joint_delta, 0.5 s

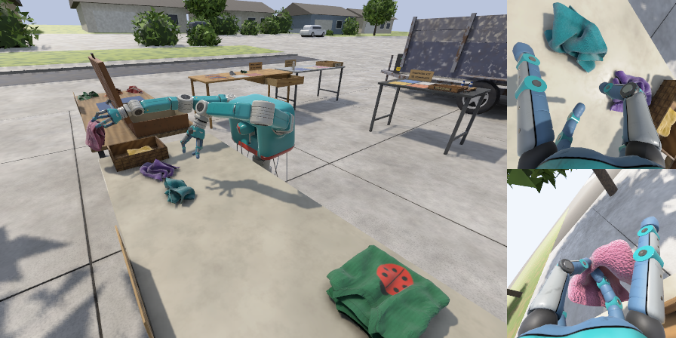R joints 100 31 -90 19 -105 17 34, 871 -289 250, 98 -1 -20, -20 1 -98, 3, tips 0 -9 123, 85 0 118, 0 8 119, -83 0 119. L joints 113 57 -87 105 -95 75 74, 548 156 162, 49 0 -87, 87 0 49, 34, tips 0 24 123, 92 0 112, 0 -23 123, -92 0 112. Torso joints 299. Base. Camera 892 1174 640, -50 -72 -49, -82 58 -1

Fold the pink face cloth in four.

R483504475524441486585497t500517489i500500500m500483490r498500499 Lt500500500i504500496m500500500r496500496 B500500500
